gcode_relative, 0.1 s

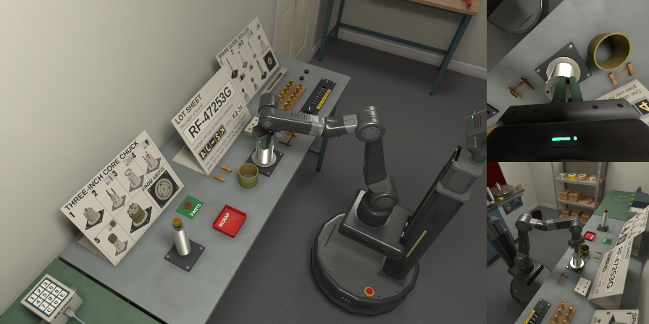R 560 181 132, 0 0 -100, 46 89 0, 9. Base. Camera 86 1146 1293, 33 -55 -76, -86 -52 0

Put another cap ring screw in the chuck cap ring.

G91 G1 X0.0 Y0.0 Z0.0 A0.0 B-0.2 C-12.8 S0.0
